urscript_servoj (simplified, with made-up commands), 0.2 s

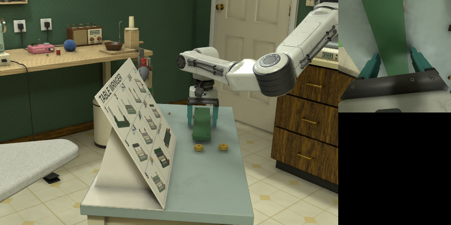R joints -82 61 98 103 -60 -90 39, 701 153 20, 0 0 -100, 88 47 0, 76. Torso joints 449. Base. Camera 76 1376 517, 50 -80 -32, -84 -53 2
servoj([-1.4306, 1.0579, 1.7052, 1.8003, -1.0430, -1.5709, 0.6752])
rq_move(49)
set_torso([0.449])
set_base([0.000, 0.000, 0.0000])

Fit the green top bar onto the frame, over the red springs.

servoj([-1.4300, 1.0578, 1.7049, 1.8013, -1.0434, -1.5718, 0.6740])
rq_move(141)
set_base([0.000, 0.000, -0.0003])
